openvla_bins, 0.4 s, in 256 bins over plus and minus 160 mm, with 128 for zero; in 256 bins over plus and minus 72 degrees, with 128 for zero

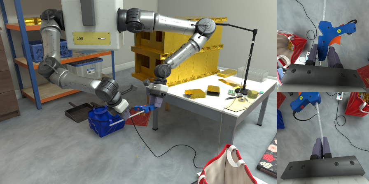R -58 106 929, 38 67 64, 67 27 -69, 5. L 84 62 1057, -22 98 0, -59 -13 80, 32. Base. Camera 936, -1 -93 -38

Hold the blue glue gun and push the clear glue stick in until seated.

131 127 131 128 128 128 0 128 128 128 128 128 128 1 128 128 128
